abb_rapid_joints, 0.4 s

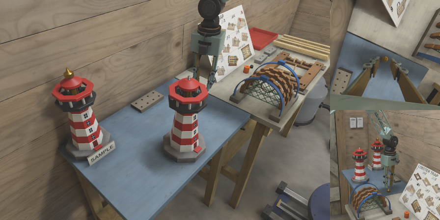R joints -19 55 89 0 37 -87, 851 285 73, -1 0 -100, -96 -28 1, 44. Torso joints 179. Camera 375 1061 664, 52 -57 -64, -74 -67 0
MoveAbsJ [-19.1,54.9,88.9,0.3,36.6,-87.3], vmax, fine, tool0;
g_MoveTo 43.5;
Set_torso [179.2];

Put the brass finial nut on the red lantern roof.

MoveAbsJ [-19.2,55.0,89.2,-0.2,35.8,-86.8], vmax, fine, tool0;
